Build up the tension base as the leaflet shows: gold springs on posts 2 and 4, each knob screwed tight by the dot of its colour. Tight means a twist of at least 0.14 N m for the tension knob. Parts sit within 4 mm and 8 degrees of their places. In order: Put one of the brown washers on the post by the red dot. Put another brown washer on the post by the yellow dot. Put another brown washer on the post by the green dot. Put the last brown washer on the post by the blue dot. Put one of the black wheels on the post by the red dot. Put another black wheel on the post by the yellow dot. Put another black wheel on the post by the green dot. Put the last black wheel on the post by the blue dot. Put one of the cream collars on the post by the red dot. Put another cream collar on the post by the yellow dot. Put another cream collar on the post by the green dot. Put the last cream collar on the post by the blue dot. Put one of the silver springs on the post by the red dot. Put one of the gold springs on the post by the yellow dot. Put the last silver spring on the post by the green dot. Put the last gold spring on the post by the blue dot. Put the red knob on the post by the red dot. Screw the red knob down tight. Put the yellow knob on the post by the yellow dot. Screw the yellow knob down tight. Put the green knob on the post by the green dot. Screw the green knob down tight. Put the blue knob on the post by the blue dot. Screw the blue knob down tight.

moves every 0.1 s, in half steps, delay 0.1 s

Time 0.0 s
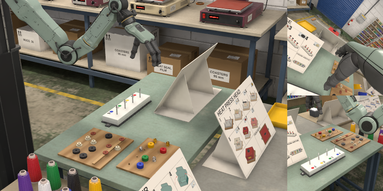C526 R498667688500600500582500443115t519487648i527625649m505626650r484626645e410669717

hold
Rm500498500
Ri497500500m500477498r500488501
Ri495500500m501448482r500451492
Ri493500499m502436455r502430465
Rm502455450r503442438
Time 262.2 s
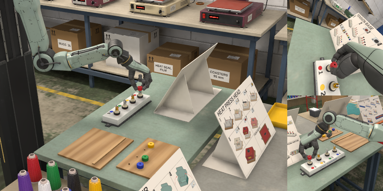C526 R490723736499600501596501529019t519537648i530576650m508576650r487551568e378679720

R499498502498556499500
R499498502498556499500
R499498502500556500500
R499498502500558500500
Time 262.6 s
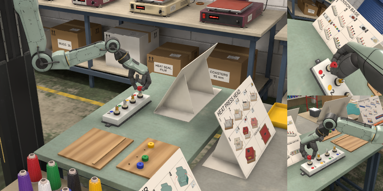C526 R490723736500600500599500486019t519537648i530576650m508575650r487551568e376679722

R499498502499562502500
R499498502499564502500
R499498502499568502500
R501498503499572502500
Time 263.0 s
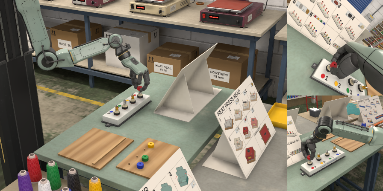C526 R490724736500600501582500442019t519537648i530576650m508575650r487551568e381678725

R501498503499578502500
R501498503499582502500
R501498503499584502500
R502498501501584503500
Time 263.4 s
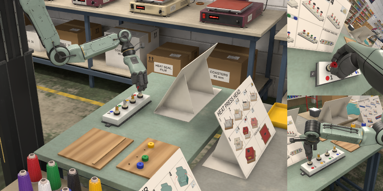C526 R490724736501600500536500407019t519537648i530576650m508575650r487551568e395674732

R502498501501564503500
R499498502501528503500
R499498502501506503500
Rt502507499m500495498
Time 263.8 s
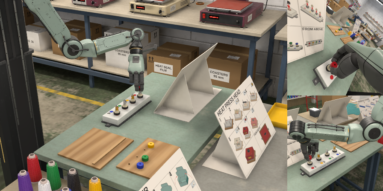C526 R491724736501600500491500400019t519537648i530576650m507576650r487551568e408669736

Rt502508498
Rt501504499i500497499m500498499
R499500502500498500500t499500500i500501500m499500500
R499500502500496500500m500501500
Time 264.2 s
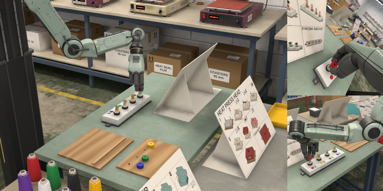C526 R491723736500600500491500400020t519537648i531576650m508576650r487551568e409668736

R500500500500496500500t500499500
R500500500500496500500i500501500m500501500
R500500500500496500500t500498500m500501500
R500500500500476500500t500497500i500503500m500503500
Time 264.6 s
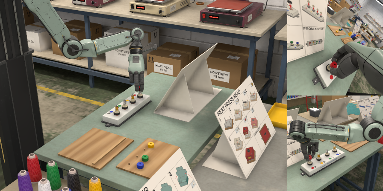C526 R491723736500600500494500400023t519536648i531578650m507577650r487551568e408669736

R498500499500442500500t500498500i500502500
R496500498500422500500i500501500
R496498498501418498500r500500501
R496500498501418498500t500499500m500501500r500498505
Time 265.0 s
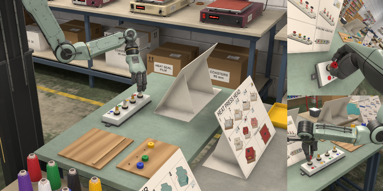C526 R491724736499600500531500405027t519534648i531580650m507580650r487551568e398674733

R496500498501422498500t500498500i500501500m501501500r500499506
R498500499501426498500r500499506
R499500497501432498500r500499506
R499500497501436498500r500499505
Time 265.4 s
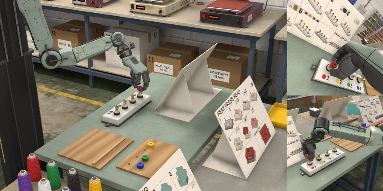C526 R490723736499600500579501439030t519532648i531581650m508581650r487550574e383678725

R499500497501438498500r500499504
R501500498501440498500
R501502498501442498500t501499501
R501500498501444498500
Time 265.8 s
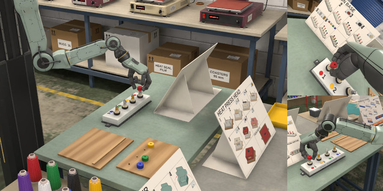C526 R490723736499600500599501483030t519532648i531581650m508581650r487549579e376679722

R499500497500444500500
R499500497502444501500
R501500498502444501500
R503500499502442501500
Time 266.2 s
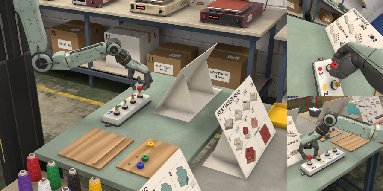C526 R490723736500600499597501526031t519531649i531581650m508581650r487548579e377679720

R501500498502440501500
R501500498500436500500
R501500498500430500500
R501500498502426501500
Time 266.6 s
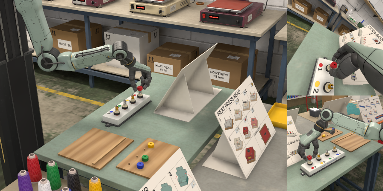C526 R490723735500600499574500567031t519531649i531581650m508581650r487548579e386677718

R503500499501420503500
R503500499499414502500
R503500499499412502500
R503500499498412504500
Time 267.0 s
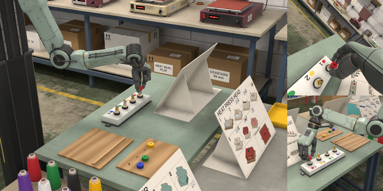C526 R491724735501600500522500598031t520531649i531581650m508581650r487548579e403672715

R502498501498412504500
R499498502501416503500
R500498500501446503500
hold
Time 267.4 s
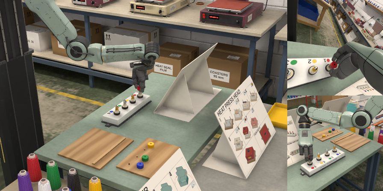C526 R491724735501600501457500590031t520531649i531581650m508581650r487548579e423662716

R498498499
hold
hold
hold
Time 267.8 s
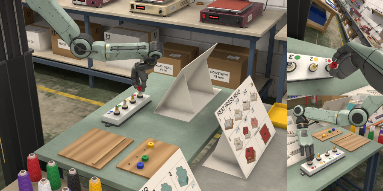C526 R491723735500600500450500587031t520531649i531581650m508581650r487548579e425660716

Rt500505500i500497500m500496500
R500500500500502500500t500506500i500495500m500494500
Rt500506500m500494500
R498500499500504500500t500506500i500495500m500494500
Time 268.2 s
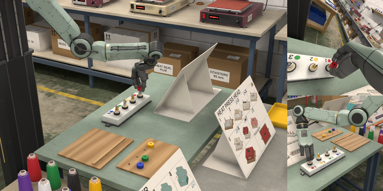C526 R491723735500600500451500587024t520535649i531579650m508578650r487548579e425660716

Rt500502499i500499500m500498499
R500500500498504499500t501507498i499497499m500497498r500500499
Rt501512496i499496498m499495497r500500496
R498500499500508500500t501513496i499494498m499493497
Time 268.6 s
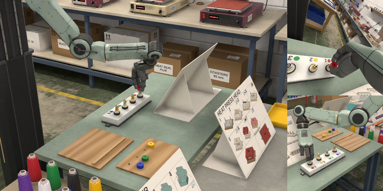C526 R491723735500600500453500588021t519536649i531577650m508576650r487548579e424661716

R498500499500540500500t501513496r500500496
R498500499500572500500t502509498i500496499m500495498r500500497
R498498499500584500500r500500497
R496498498501588498500t502510497i499495499m500494498r500501497
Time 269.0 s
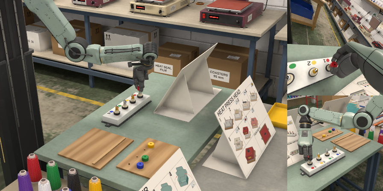C526 R491724735500600499481501598019t519538648i531576650m508575650r487549574e416666715

R497500501501586498500t502512497i499494499r500501497
R497500501501584498500m500493498r500501497
R497498501501580498500r500501497
R497498501501576498500
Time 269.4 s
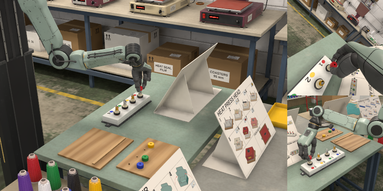C526 R491724735499600500545501589019t519538649i531576650m508575650r487550570e397674716

R497500501501570498500r500501498
R497500501498566499500
R499498502498564499500
R498500504498560499500
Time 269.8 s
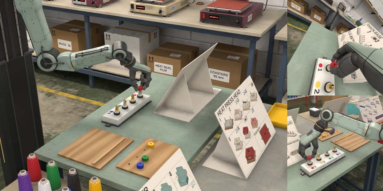C526 R490724735499600500585501553019t519538649i531576650m508575650r487551568e383678719

R499500502498558499500
R499498502500556500500
R498498504500556500500
R498500504498556499500
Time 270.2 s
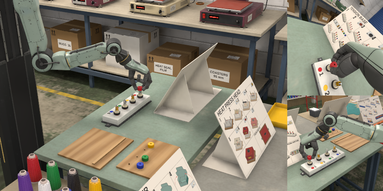C526 R490724735499600501599501511019t519538649i531576650m508575650r487551567e376679721

R499500502498556499500
R499498502498558499500
R500498504498560499500
R501500503499562502500
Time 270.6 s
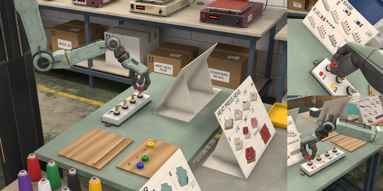C526 R490724736500600501594500467019t519538649i531576650m508575650r487551567e377679722

R501500503499566502500
R501500503499572502500
R501500503499576502500
R503500504499580502500
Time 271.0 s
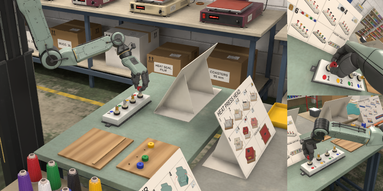C526 R490724736501600501566500425019t519538649i531576650m508575650r487551567e386677727

R503498504499584502500
R504498502501586503500
R504498502501574503500
R502498501498540504500
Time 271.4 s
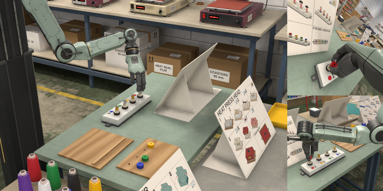C526 R490724736501600501509500400019t519538649i531576650m508575650r487551567e403671735

hold
Rt504512497i498494498r500501500
hold
Rt502507498i499496499m500496498
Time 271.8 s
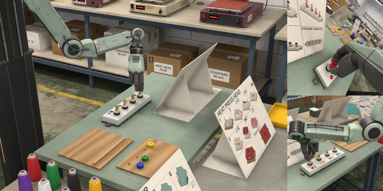C526 R490724736500600499491500400019t519538649i531576650m508575650r487551567e409669737

R502500501502498501500t499501500i501499500m500499500r500499500
R502500501502496501500t499500500i501500500m500501500
R500500500500496500500t499499500i500501500m500501500
Rm500501500
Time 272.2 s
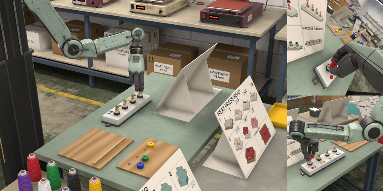C526 R490724736500600500492500400021t519536649i531577650m508576650r487551567e409669736

R501500503500496500500t500499500i500501500m500501500
R499500502500482500500t500496500i500504500m500505500
R498500499500452500500t500495500i500505500m500506500r500499505
R498500499501426498500m500505499r500499506
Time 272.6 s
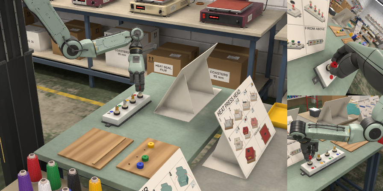C526 R491724736500600500499500400025t519535649i531579650m508579651r487551567e407670736

R496500498501414498500i500500499m500501500r500500508
R495500497500414500500i500499500m500499500r500499507
R497500496501420498500m500498500r500499506
R499500497501426498500
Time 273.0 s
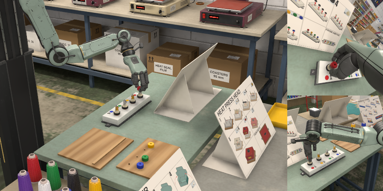C526 R490724736499600500557501418032t519531649i531582650m508583650r487550576e390676729

R499500497499430497500
R498500499501436498500
R498500499501440498500
R499500497501442498500
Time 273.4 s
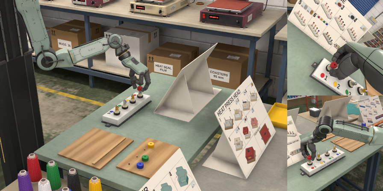C526 R490724736499600500591501458032t519531649i531582650m508581650r487549579e379678723

R499502497501444498500
R501500498501444498500
R501500498502444501500
R501500498502446501500
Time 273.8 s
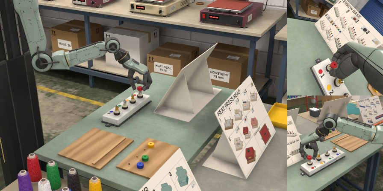C526 R490724736500600499600500501031t519531649i531582650m508581650r487549579e376679721

R501500498501446498500
R501500498500442500500
R499500497502440501500
R501500498502438501500
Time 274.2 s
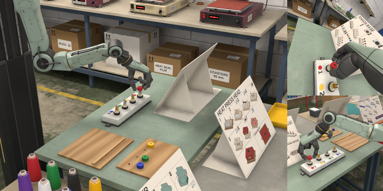C526 R490724736500600499590500543031t519531649i531582650m508581650r487549579e380678720

R501502498499432502500
R501500498499432502500
R501498498502454501500
hold
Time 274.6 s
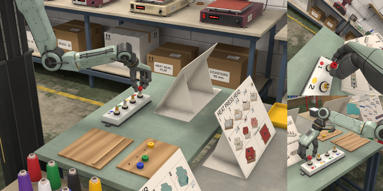C526 R490724735501600499558500581031t519531649i531582650m508581650r487549579e392676717

hold
hold
hold
hold
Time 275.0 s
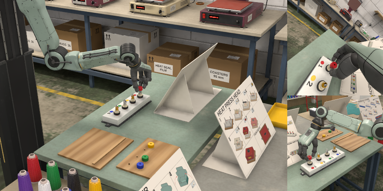C526 R490723735500600500552500585031t519531649i531582650m508581650r487549579e394675717

Rt500504500i500495500m500496500
R500502500499502502500t500506500i500493500m500495500
R500500500500504500500i500493500m500495500
R500500500500504500500t500505500i500498500m500494500
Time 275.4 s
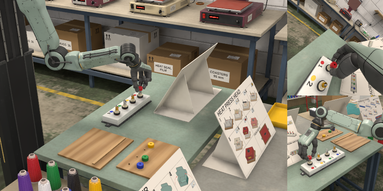C526 R490724735500600500553500585025t519534649i531578650m508578650r487549579e394675717

Rt500501500m500494500
R498500499500502500500t501506498i499494498m500497498
R498500499500504500500t502517495i498489497m500493496r500500497
R498500499500504500500t503526491i497484495m499488494
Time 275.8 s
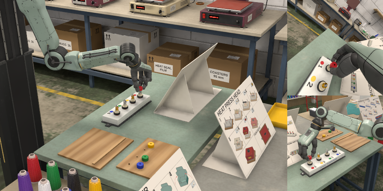C526 R490723735500600500555500584020t519536649i531576651m508575651r487549579e393676717

R500500500500504500500t503527490i497484495m499487494r500500496
R500500500500508500500m499487494r500500497
R500498500500532500500i498484495r500500497
R500500500498558499500r500500497
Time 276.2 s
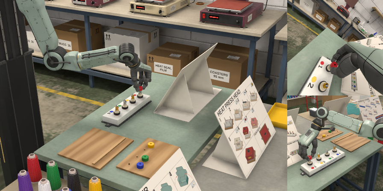C526 R490724735500600500558500581017t519538648i531575650m508575649r487549575e392676717

R497500501498568499500r500501497
R497498501500566500500r500501497
R500500500501562498500
R500500500499558497500t506526491r500501497
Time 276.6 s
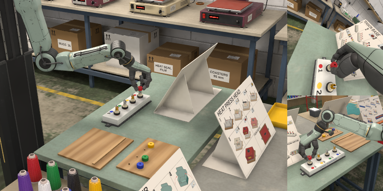C526 R490724736499600500589501546017t517538648i532574650m508575649r487550571e381678719

R498498499498556499500
R498498499500556500500t508527491r500501498
R500498500500556500500
R500498500499556502500t511526491m500486494
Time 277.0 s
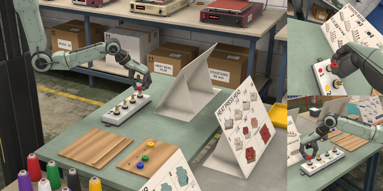C526 R490724736500600501600500504016t514539648i533572650m508576649r487551568e375679721

R500498500499558502500
R500500500498560499500t514526491
R500498500498560499500
R498498499499542502500t518526491m499485494
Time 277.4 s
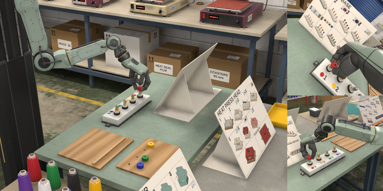C526 R490724736500600500592500461015t511540647i533571650m508576650r487551568e378679723

R497498496499518502500
Rm499482493
hold
Rt512523492i496490496m499484494r500501499
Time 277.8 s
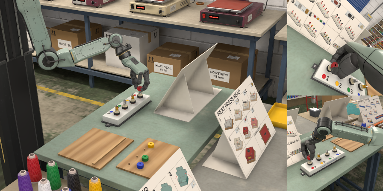C526 R490724737500600500584500446016t515539648i533570650m509578650r487551568e381678724

Rt505510498i498496499m499493498r500501500
Rt499500500i501500500m499500500r500499500
Rt500499500i500501500r500499501
Rm500501500
Rt500500499i499500499
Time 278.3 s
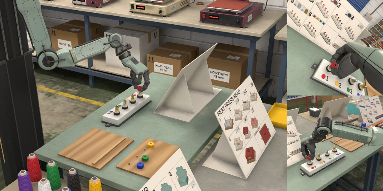C526 R490723736500600500584500445019t515537648i534572650m508579651r487551568e381678724

Rt500499499i499500499m500503499
Rt501495500i499506499m500506500r500499502
Rt503492500i499510499m500506499r500498506
Rt503494501i498511500m500503500r500499506
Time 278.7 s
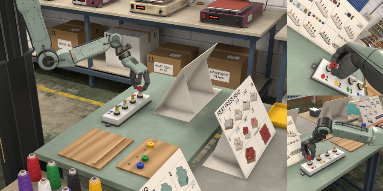C526 R490723736500600500583500445025t515535648i533575650m508582650r487551569e381678724

Rt503498501i498505501m500499500r500499507
Ri499500501r500499505
Rr500499504
R500498500i500498500
